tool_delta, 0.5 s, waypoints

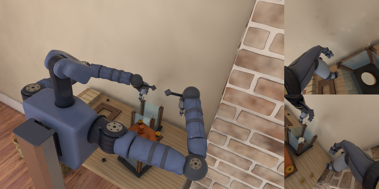R 262 790 921, 1 100 6, 19 -6 98, 38, tips 15 21 124, 24 73 126, 6 74 126, -10 40 66, -21 39 59. L 71 923 1193, -2 100 8, -39 7 -92, 60, tips 15 -9 124, 24 -84 125, 7 -84 125, -10 -40 66, -21 -39 59. Base. Camera 1994, 4 61 79, 100 -7 0

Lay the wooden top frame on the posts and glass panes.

R500500500500500500501t500500500r500500500l501500499 L392493531498503504500t500500500i501500500m500499500r500500500l500500500 B500500500
